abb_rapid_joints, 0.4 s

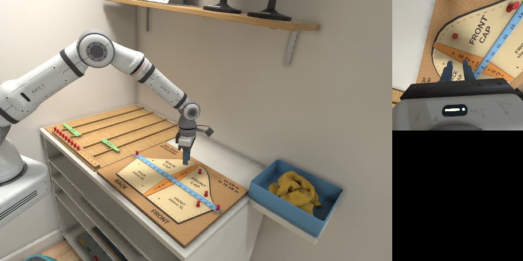R joints 48 48 82 -2 48 33, 481 -482 74, 1 -5 -100, -98 -18 0, 25. Torso joints 516. Base. Camera -355 -787 665, 85 28 -45, 36 -93 10
MoveAbsJ [48.3,48.1,81.8,-2.2,47.9,32.9], vmax, fine, tool0;
g_MoveTo 24.7;
Set_torso [515.7];
Set_base [0.0,0.0,0.0];

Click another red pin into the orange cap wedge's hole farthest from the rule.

MoveAbsJ [42.9,38.2,102.0,-2.2,38.0,38.6], vmax, fine, tool0;
Set_base [-0.1,0.0,0.0];
